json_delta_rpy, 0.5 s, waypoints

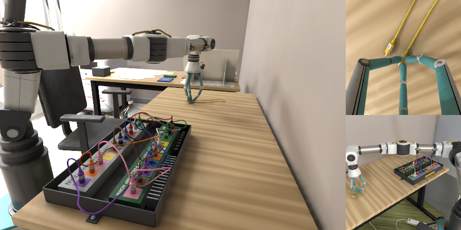R 784 22 27, 0 0 -100, -21 -98 0, 9, tips 0 -11 200, 9 6 199, -9 5 200. Base. Camera 187 -887 346, 44 82 -36, 89 -46 2

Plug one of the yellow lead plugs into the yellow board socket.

{"arm": {"position": {"x": -8.4, "y": 0.0, "z": -10.9}, "rotation": {"roll": -0.4, "pitch": -0.1, "yaw": -1.0}, "thumb": {"thumb_x": 0.0, "thumb_y": 0.1, "thumb_z": 0.0}, "index": {"index_x": -0.1, "index_y": 0.0, "index_z": 0.0}, "middle": {"middle_x": 0.1, "middle_y": 0.0, "middle_z": 0.0}}, "base": {"forward": 0.1, "left": 0.1, "turn_left": 0.0}}
